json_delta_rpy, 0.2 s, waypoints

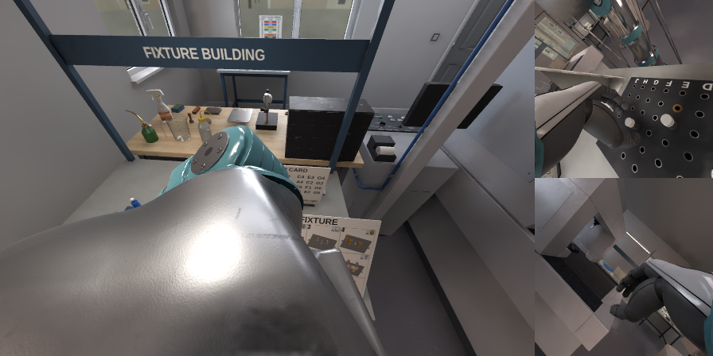R 499 -276 448, 57 0 -83, 83 0 57, 26, tips 15 26 125, 24 67 125, 6 67 126. L -136 424 56, 0 0 -100, -71 71 0, 48, tips 15 -15 125, 24 -78 125, 7 -78 126. Base. Head 80 46. Camera 31 80 732, 12 69 -71, 99 -17 0

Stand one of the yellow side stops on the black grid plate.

{"right": {"rotation": {"roll": -0.1, "pitch": 0.0, "yaw": -0.1}, "thumb": {"thumb_x": 0.2, "thumb_y": 0.1, "thumb_z": 0.0}, "index": {"index_x": 0.0, "index_y": 0.1, "index_z": 0.0}, "middle": {"middle_x": 0.0, "middle_y": 0.1, "middle_z": 0.0}}, "left": {"position": {"x": 0.0, "y": 0.0, "z": 2.0}, "grip": 0.51, "thumb": {"thumb_x": 0.1, "thumb_y": -0.1, "thumb_z": 0.0}, "index": {"index_x": 0.2, "index_y": 0.0, "index_z": 0.2}, "middle": {"middle_x": 0.0, "middle_y": -0.2, "middle_z": 0.1}}, "base": {"forward": -0.1, "left": 0.1, "turn_left": 0.0}, "head": {"pan": -0.1, "tilt": 0.0}}
